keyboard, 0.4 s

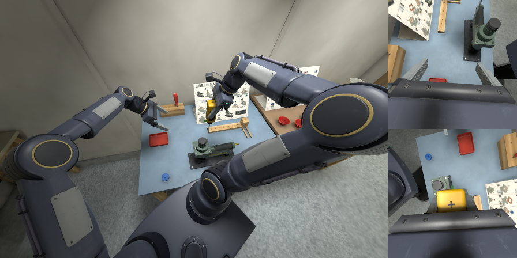R 73 420 412, -41 91 -4, -8 0 100, 42. L -148 513 445, 63 77 12, 19 0 -98, 110. Base. Head -41 53. Camera 1590, 0 80 60, 100 0 0

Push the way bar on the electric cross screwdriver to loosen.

R> d11 f3 s11 q5 x10
